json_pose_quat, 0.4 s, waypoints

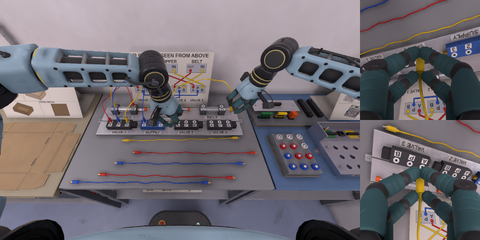R 493 -213 222, 9 16 -98, -34 93 12, 0, tips 19 -6 130, 19 7 131, -19 10 131, -19 -10 131. L 438 35 214, 10 -12 -99, 33 94 -9, 0, tips 19 6 131, 19 -7 131, -19 -9 131, -19 9 132. Base. Head 0 53. Camera 128 -1 625, 60 0 -80, 0 -100 0
{"right": {"position": [0.493, -0.213, 0.222], "rotation": [0.060, -0.170, 0.981, 0.073], "gripper": 0.000, "thumb": [0.019, -0.006, 0.130], "index": [0.019, 0.007, 0.131], "middle": [-0.019, 0.010, 0.131], "ring": [-0.019, -0.010, 0.131]}, "left": {"position": [0.438, 0.035, 0.214], "rotation": [0.058, 0.164, 0.983, -0.054], "gripper": 0.000, "thumb": [0.019, 0.006, 0.131], "index": [0.019, -0.007, 0.131], "middle": [-0.019, -0.009, 0.131], "ring": [-0.019, 0.009, 0.132]}, "base": [0.000, 0.000, 0.000], "head": [0.001, 0.925]}

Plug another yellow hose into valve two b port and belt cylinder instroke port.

{"right": {"position": [0.617, -0.237, 0.180], "rotation": [0.181, -0.177, 0.966, 0.048], "thumb": [0.019, -0.004, 0.130], "index": [0.019, 0.003, 0.128], "middle": [-0.019, 0.004, 0.129], "ring": [-0.019, -0.005, 0.128]}, "left": {"position": [0.513, -0.056, 0.153], "rotation": [0.182, 0.169, 0.968, -0.039], "thumb": [0.019, 0.002, 0.130], "index": [0.019, 0.000, 0.128], "middle": [-0.019, -0.002, 0.128], "ring": [-0.019, 0.002, 0.129]}, "head": [0.003, 0.923]}
